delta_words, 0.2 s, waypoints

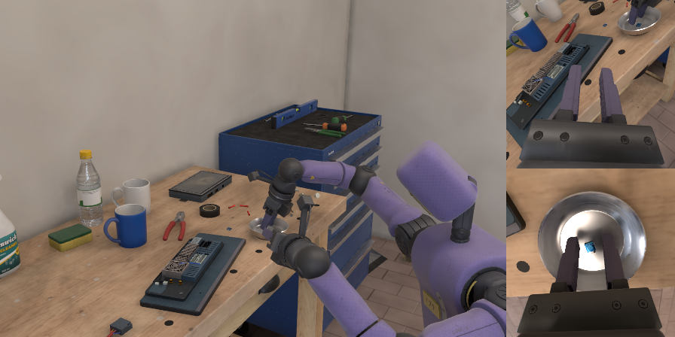R 44 605 1312, -31 93 18, 51 0 86, 24. L 46 500 1023, -38 13 92, 85 45 28, 19. Camera 1518, 0 32 95, 100 -1 0

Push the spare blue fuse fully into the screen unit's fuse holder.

R right 0 tipaway 0 L right 0
